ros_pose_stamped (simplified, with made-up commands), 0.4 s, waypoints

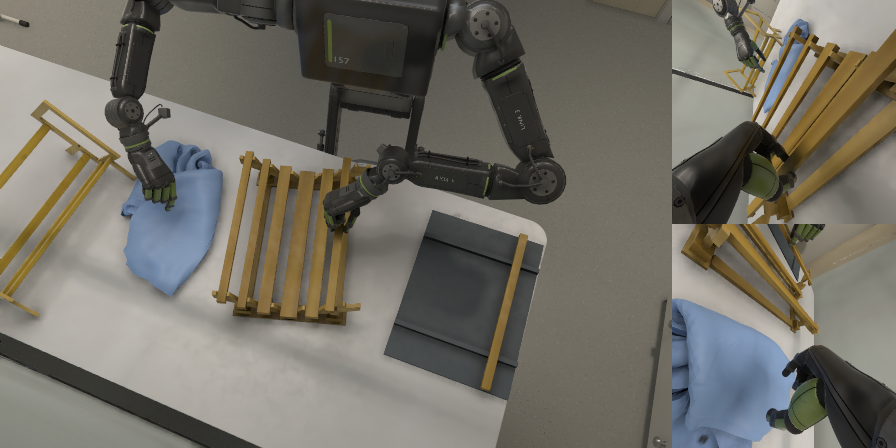R 354 -452 851, 39 -19 -90, 44 90 0, 34, tips 15 13 125, 15 80 125, 6 43 75, -10 40 67, -21 39 60. L 342 -4 858, 42 2 -91, -12 99 -3, 7, tips 15 -31 124, 16 -61 125, 7 -45 63, -10 -43 56, -22 -42 51. Base. Camera 889 120 2009, -43 -10 -90, -21 98 -1
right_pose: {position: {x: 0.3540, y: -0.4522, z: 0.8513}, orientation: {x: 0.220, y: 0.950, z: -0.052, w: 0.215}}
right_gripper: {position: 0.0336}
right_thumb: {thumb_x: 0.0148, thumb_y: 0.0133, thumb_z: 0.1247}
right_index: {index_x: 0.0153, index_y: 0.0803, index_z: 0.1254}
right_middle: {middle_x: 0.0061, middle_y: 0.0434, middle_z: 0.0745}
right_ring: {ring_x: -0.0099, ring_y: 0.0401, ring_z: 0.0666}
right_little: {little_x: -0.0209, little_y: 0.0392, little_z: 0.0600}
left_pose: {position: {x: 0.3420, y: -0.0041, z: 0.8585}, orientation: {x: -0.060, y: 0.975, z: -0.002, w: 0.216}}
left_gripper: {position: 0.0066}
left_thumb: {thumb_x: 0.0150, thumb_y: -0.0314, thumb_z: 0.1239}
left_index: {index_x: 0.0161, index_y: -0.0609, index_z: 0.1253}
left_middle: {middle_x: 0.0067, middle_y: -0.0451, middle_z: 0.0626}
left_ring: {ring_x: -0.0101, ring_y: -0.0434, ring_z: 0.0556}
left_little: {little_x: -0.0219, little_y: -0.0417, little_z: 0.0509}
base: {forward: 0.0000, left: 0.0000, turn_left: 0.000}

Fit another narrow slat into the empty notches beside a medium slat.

right_pose: {position: {x: 0.3539, y: -0.4520, z: 0.8515}, orientation: {x: 0.219, y: 0.950, z: -0.053, w: 0.215}}
right_gripper: {position: 0.0324}
right_thumb: {thumb_x: 0.0149, thumb_y: 0.0134, thumb_z: 0.1247}
right_index: {index_x: 0.0154, index_y: 0.0805, index_z: 0.1255}
right_middle: {middle_x: 0.0061, middle_y: 0.0434, middle_z: 0.0748}
right_ring: {ring_x: -0.0100, ring_y: 0.0402, ring_z: 0.0658}
right_little: {little_x: -0.0210, little_y: 0.0395, little_z: 0.0593}
left_pose: {position: {x: 0.3420, y: -0.0041, z: 0.8565}, orientation: {x: -0.059, y: 0.974, z: -0.003, w: 0.217}}
left_gripper: {position: 0.0000}
left_thumb: {thumb_x: 0.0167, thumb_y: -0.0478, thumb_z: 0.1186}
left_index: {index_x: 0.0183, index_y: -0.0454, index_z: 0.1200}
left_middle: {middle_x: 0.0066, middle_y: -0.0451, middle_z: 0.0629}
left_ring: {ring_x: -0.0103, ring_y: -0.0437, ring_z: 0.0553}
left_little: {little_x: -0.0214, little_y: -0.0415, little_z: 0.0512}
base: {forward: -0.0003, left: 0.0003, turn_left: 0.000}
